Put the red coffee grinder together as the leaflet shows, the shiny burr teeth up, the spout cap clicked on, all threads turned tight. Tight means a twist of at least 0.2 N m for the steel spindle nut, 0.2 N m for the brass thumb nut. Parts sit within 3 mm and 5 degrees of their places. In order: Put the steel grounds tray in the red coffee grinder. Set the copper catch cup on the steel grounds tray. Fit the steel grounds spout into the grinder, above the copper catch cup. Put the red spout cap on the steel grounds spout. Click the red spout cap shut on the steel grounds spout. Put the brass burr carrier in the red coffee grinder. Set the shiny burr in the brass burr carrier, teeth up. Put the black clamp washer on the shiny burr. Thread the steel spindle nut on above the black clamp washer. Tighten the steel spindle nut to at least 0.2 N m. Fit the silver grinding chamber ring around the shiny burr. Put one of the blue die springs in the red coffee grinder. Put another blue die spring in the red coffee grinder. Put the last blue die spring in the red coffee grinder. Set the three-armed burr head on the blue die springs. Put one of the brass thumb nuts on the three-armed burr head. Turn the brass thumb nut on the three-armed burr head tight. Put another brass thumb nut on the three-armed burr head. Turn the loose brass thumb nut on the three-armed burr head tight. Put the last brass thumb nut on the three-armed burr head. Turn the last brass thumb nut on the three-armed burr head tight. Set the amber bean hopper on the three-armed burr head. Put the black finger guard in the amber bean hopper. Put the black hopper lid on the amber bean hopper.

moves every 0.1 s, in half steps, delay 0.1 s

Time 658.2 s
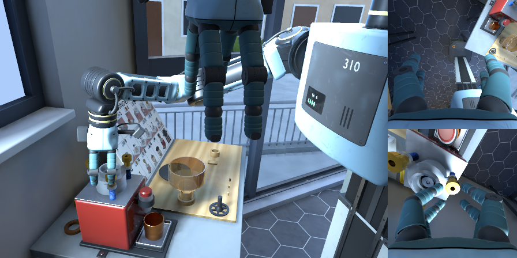C524 R450595392491600496537500407031t518476631i519524631m481523631r481477631e507555448 L508525327500600500482500598112t519566631i519434631m481434631r481566631e561484273

R505500495500450500500t500505500i500496500r500505500
Rt500505500i500496500m500495500r500505500
Rt500499500i500496500
Rt500505499i500493498m500493498r500507498
Rt500517493i500476489m500477489r500523489
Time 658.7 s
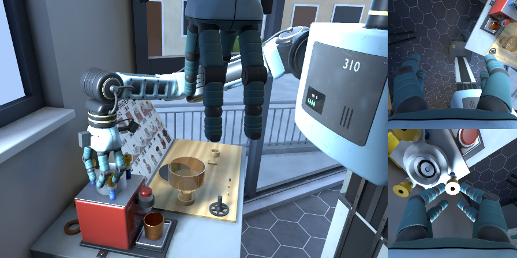C524 R450595390493600493572500430022t518482631i519520631m481516631r481484631e507553449 L508525327500600500482500598112t519566631i519434631m481434631r481566631e561484273

Rt500527486i500463478m500466478r500535477
R502498502498508500500m500473481r500528481
R499498506498546500500t500523489i500466482m500479487r500522487
R496498511500590500500t500521490i500468483m500481489r500519488
R497498515500622500500t501520491i500469484m500482490r500519489
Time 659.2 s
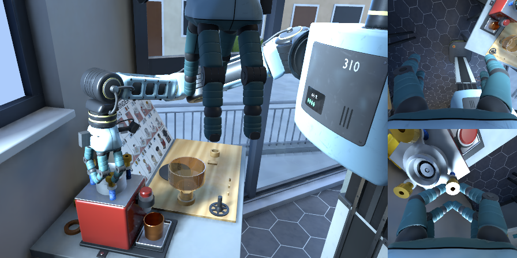C524 R450595391493599493570500428017t518484630i519518630m481505626r481495626e507554449 L508525327500600500482500598112t519566631i519434631m481434631r481566631e561484273

R498498519502638500500i500470485m500483490r500518490e504516481
R500498520500642500500t502520492i500471486m500484491r500517491e506520478
R498498519500636502500t501518492i500472486r500516491
R495500515500598502500t500516494i500474488m500486493r500514492
R490500512502554502500t500513495i500476489m500488494r500512493
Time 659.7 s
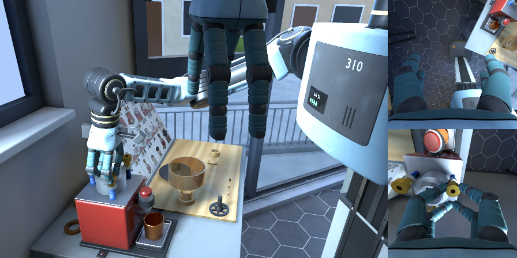C524 R451595394491600502480500402015t519486630i519517631m481506627r481495627e508557446 L509524327500600500482500598112t519566631i519434631m481434631r481566631e561484273

R491500508t500512495i500479491m500490495r500510495
Rt500511496i500482492m500492496r500508496
Rt500511496i500484493m500493497r500506497
Rt500510496i500484494m500494497
Rt500505498i500492497m500497498r500503498
Rt500501500i500499500m500499500r500501500
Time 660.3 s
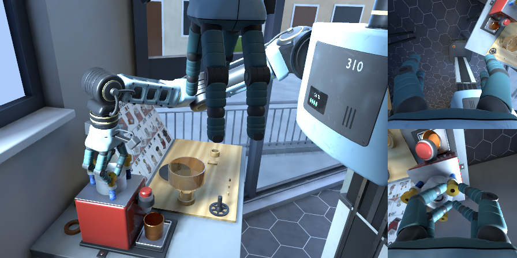C524 R451595395491600505458501409017t519484631i519517630m481506627r481494628e508558445 L509525326500600500482500598112t519566631i519434631m481434631r481566631e561484273

Rt500498500i500502500m500502500r500498500
Rt500497500i500504500m500504500r500496500
Rt500494500i500506500m500510501r500489501
Rt499494500i500506500m500512502r500487502
Rt500497500i500503500m500511503r500489503
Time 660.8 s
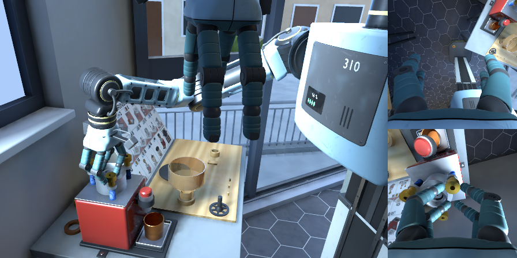C524 R449595396491599505458501409029t519478631i519523631m481513628r481487628e508558445 L508525327500600500482500598112t519566631i519434631m481434631r481566631e561484273

Ri500500501m500508502r500492502
Rt500501500i500499500
hold
hold
hold
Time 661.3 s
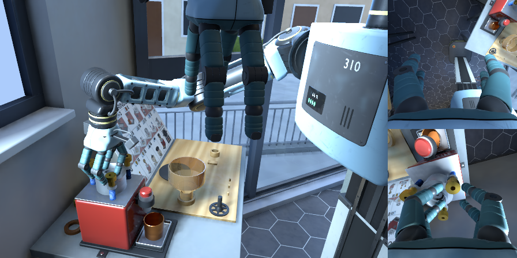C524 R449595396491599505458501409031t519476631i519524631m481522631r481478631e508558445 L508525327500600500482500598112t519566631i519434631m481434631r481566631e561484273

R507476505t500494500i500506500m500507500r500493500
R517454513t500482500i500518500m500519500r500481500
R539446533t500471500i500529500m500530500r500470500
R563454553t500465500i500536500m500536500r500464500
R581468570500498498500t500477500m500528500r500472500
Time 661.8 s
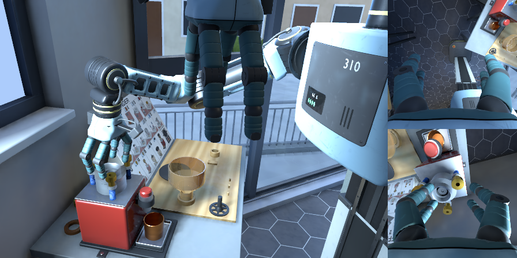C524 R452590397490599505458500409063t519459632i519539632m481538631r481461631e509557448 L508525326500600500482500598112t519566631i519434631m481434631r481566631e561484273

R589478578500494498500t500487499r500484499
R591488580499480494500i500506499e547496603
R593498581498468492500e551472616
R593512580500458490500e560464617
R593526578500456488500
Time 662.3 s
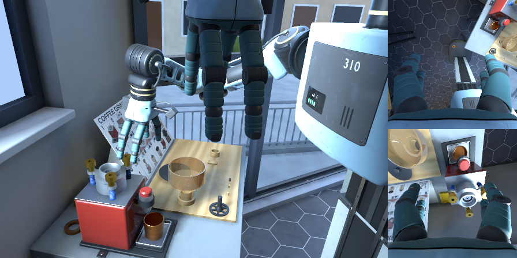C524 R471585415491600502469499405112t519434631i519566631m481566631r481435631e517558468 L508525327500600500482500598112t519566631i519434631m481434631r481566631e561484273

R590540574500454488500
R586552573500454488500
R581562570500454488500
R576568567500456490500
R573572561500466492500
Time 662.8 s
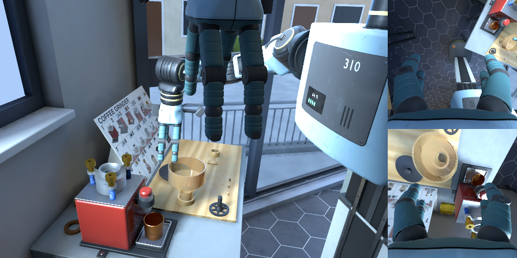C524 R488595430497600500502500400112t519434631i519566631m481566631r481434631e534551489 L508525327500600500482500598112t519566631i519434631m481434631r481566631e561484273

R568572554501478494500
R551564541
R534554526
R517534513
hold
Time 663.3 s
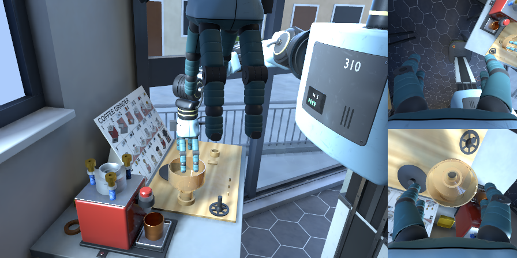C524 R499609440500600500515500401112t519434631i519566631m481566631r481434631e545541499 L508525327500600500482500598112t519566631i519434631m481434631r481566631e561484273

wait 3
R502500500
hold
Rt500495498i500505498m500504498r500495498
Rt500485493i500514493m500514493r500485493
Rt500477486i500523486m500523486r500477486
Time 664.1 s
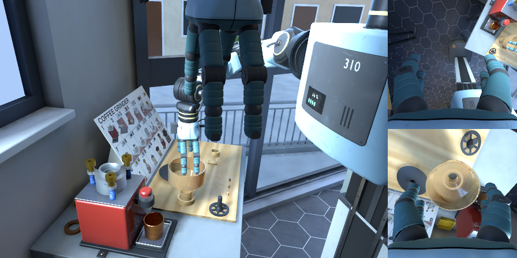C524 R499611440500600500515500401112t519431630i519568630m481568630r481432630e546541499 L508525327500600500482500598112t519566631i519434631m481434631r481566631e561484273

Rt500478485i500523484m500523484r500477484
Rt500486488i500516487m500516487r500484487
hold
hold
hold
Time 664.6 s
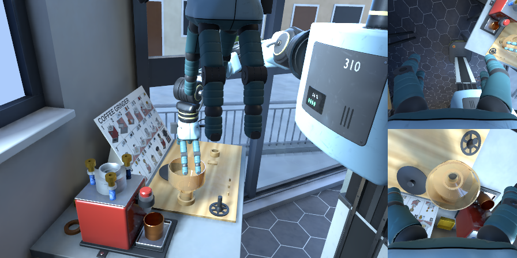C524 R499611440500600500515500401112t519409615i519591615m481593614r481409615e546541499 L508525327500600500482500598112t519566631i519434631m481434631r481566631e561484273

R502506498t500505503i500493504m500493505r500507504
R502514498t500513508i500487508m500487508r500513508
R502520498t500513508i500487508m500487508r500513508
R502522500t500505503i500495503m500489507r500505503
R502522498t500503502i500495503m500496503r500505503
R502520498i500498501r500502501
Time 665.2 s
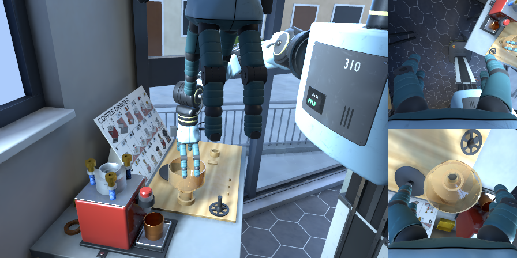C524 R499614440501600500515500401112t519422624i519579623m481580623r481421623e546543498 L508525327500600500482500598112t519566631i519434631m481434631r481566631e561484273

R502520498t500507504i500490505m500491504r500510505
R502520500t500501500i500499500m500497501r500501500
R502514500t500506503i500491504m500488505r500509504
Rt500498499i500503499m500502499r500498499
hold
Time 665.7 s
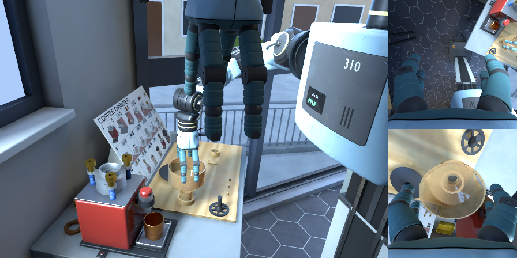C524 R499618440501600500515500401112t519426626i519573626m481573626r481427626e545545498 L508525327500600500482500598112t519566631i519434631m481434631r481566631e561484273

Rt500503502i500499501m500500501r500500501
Rt500511505i500490505m500491505r500508505
Rt500511505i500489505
Rt500509503i500491504m500490504r500510504
Rt500506501i500493501r500506501
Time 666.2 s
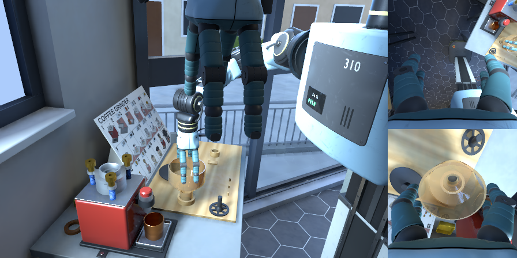C524 R499618440500600500515500401112t519434630i519567630m481567630r481432629e546545498 L508525327500600500482500598112t519566631i519434631m481434631r481566631e561484273

Rt500516504i500477505m500477505r500516504
Rt500530505i500455504m500455504r500537505
Rt500540503i500440498m500439498r500553501
R502498500i500443498m500442498r500550501
R502484500t499538502i500445498m500444498
R502468500t499537503i500446499m500445499r500548502
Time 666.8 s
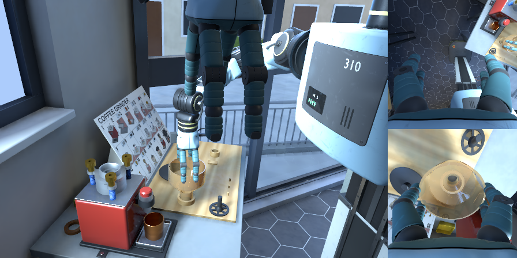C524 R499618440500600500515500401108t519438631i519562631m481563631r481438631e546545498 L508525327500600500482500598112t519566631i519434631m481434631r481566631e561484273

R502456500t499536503i500447499m500446500r500547502
R502456500t499535503i500448500m500447500r500546502
R502468500i500449500m500448500r500545502
Rt499534503m500449500r500544502
Ri500450500
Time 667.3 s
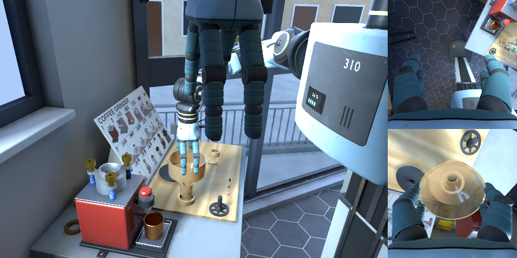C524 R499611440500600500515500401108t519438631i519562631m481563631r481438631e546542499 L508525327500600500482500598112t519566631i519434631m481434631r481566631e561484273

hold
Rm500450501r500543503
hold
hold
Rt499533503i500451501
R502498498
R501498496
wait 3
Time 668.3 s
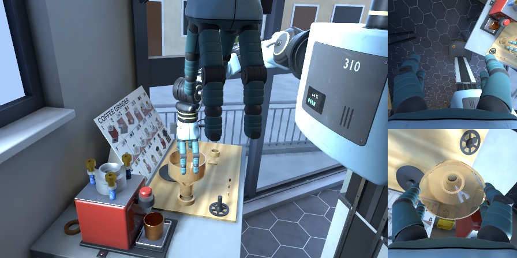C524 R499611440500600500515500401108t519438631i519562631m481563631r481438631e545542498 L508525327500600500482500598112t519566631i519434631m481434631r481566631e561484273

R502466500
R502434498
R497400496
R495384493500498500500
R488374490m501451501
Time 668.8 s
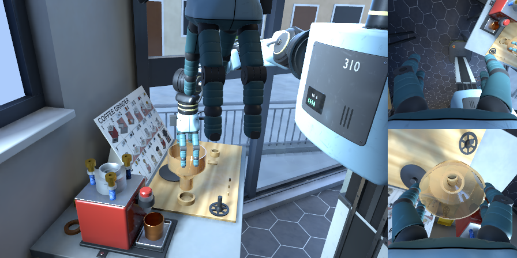C524 R499602439500600500515500401108t519438631i519562631m481563631r481438631e545539499 L508525327500600500482500598112t519566631i519434631m481434631r481566631e561484273

R483372485500498500500
R471374477500498500500
R461382469e424532456
R442396456500496500500e405520443
R428410445e395494433
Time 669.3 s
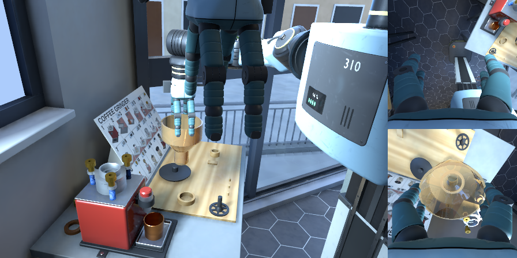C524 R494576436500600500516500401108t519438631i519562631m481563631r481438631e538541495 L508525327500600500482500598112t519566631i519434631m481434631r481566631e561484273

R416428435500496500500e396474429
R407442431e404458425
R403456429500498502500e414446423
R398466428500498502500e423438421
R394476429e433438417
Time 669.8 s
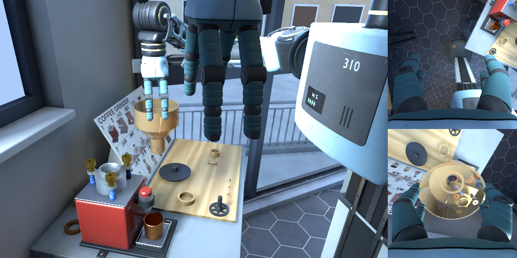C524 R476562423502600500518500402108t519438631i519562631m481563631r481438631e517536480 L508525327500600500482500598112t519566631i519434631m481434631r481566631e561483273

R393486431499498504500e441436416
R398498437499498504500e453440416 Le498498502
R410510444i501452501m501452501r501543503e462454420
R435522462
R465530478
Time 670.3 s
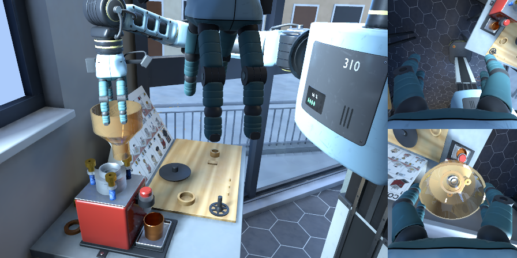C524 R456559410502600500519500402108t519438631i519562631m481563631r481438631e505523462 L508525327500600500482500598112t519566631i519434631m481434631r481566631e561483273

R486526493
hold
hold
R502500502500500502500
hold
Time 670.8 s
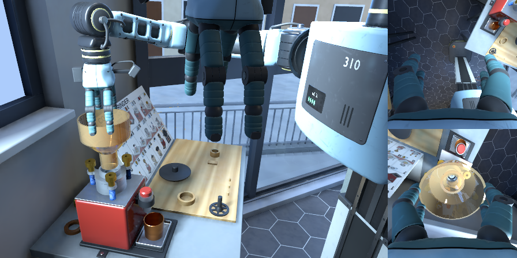C524 R449564406501600500520500402108t519438631i519562631m481563631r481438631e503523458 L508525327500600500482500598112t519566631i519434631m481434631r481566631e561483273

hold
R502500502
R503502504
R503506504t499534504i501453501m501452502r501542503
R502512502
R502516500
